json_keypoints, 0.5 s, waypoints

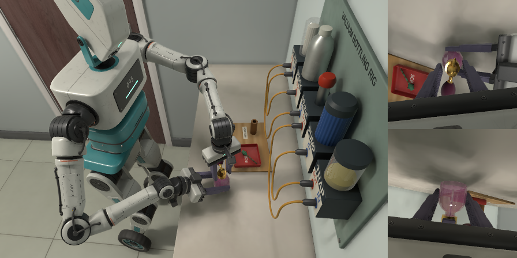R 504 -98 30, 67 57 -47, -65 76 -1, 60. L 503 -99 88, 0 0 -100, -72 -69 -1, 51. Base. Camera 641 -683 1012, -25 62 -74, 95 29 -8
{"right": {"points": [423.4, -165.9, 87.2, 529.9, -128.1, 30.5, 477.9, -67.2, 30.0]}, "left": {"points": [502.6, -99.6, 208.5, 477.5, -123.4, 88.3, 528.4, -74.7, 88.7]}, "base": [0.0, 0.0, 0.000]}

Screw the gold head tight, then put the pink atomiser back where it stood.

{"right": {"points": [423.9, -165.8, 87.2, 525.6, -122.1, 30.4, 483.0, -72.3, 30.2]}, "left": {"points": [502.6, -99.9, 261.0, 485.0, -129.6, 140.8, 521.3, -69.2, 141.2]}, "base": [-0.2, 0.0, 0.000]}
